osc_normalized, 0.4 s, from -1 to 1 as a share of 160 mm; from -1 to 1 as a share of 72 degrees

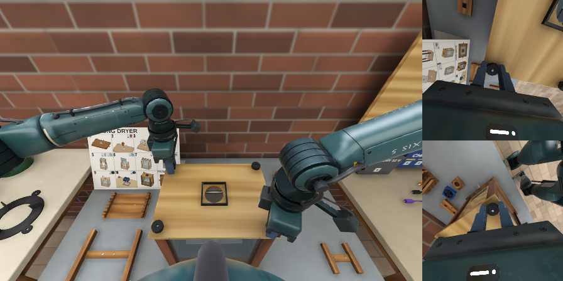R 281 -139 317, 0 0 -100, -92 38 0, 26. L 459 122 317, 0 0 -100, -100 -4 0, 26. Base. Head 0 40. Camera 114 0 709, 77 0 -64, 0 -100 0

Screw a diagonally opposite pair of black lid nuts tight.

[-0.003, 0.000, -0.001, 0.005, 0.001, -0.693, 0.70, 0.000, 0.004, -0.001, 0.003, -0.004, -0.703, 0.69, 0.000, 0.000, 0.000, 0.000, 0.000]
